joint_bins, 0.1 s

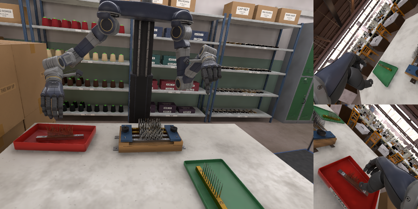R joints -82 -49 83 93 69 -41 -27, 473 -369 112, 20 6 -98, 94 27 21, 37, tips 15 21 125, 21 73 125, 4 73 125, -13 73 122, -28 75 109. L joints 42 15 -31 115 31 -66 -33, 532 222 261, 50 2 -87, -79 42 -45, 30, tips 15 -16 124, 15 -78 125, 6 -44 74, -10 -40 66, -21 -39 59. Torso joints 710. Base. Camera 1179 -99 417, -93 17 -33, 15 99 8

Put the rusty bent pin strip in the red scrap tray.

129 131 130 140 111 127 149 188 128 121 128 128 135 128 128 135 128 128 134 128 128 132 127 128 128 128 128 128 128 128 150 128 135 128 128 121 128 128 128 128 128 128 128 128 128 128 128 128 128 128
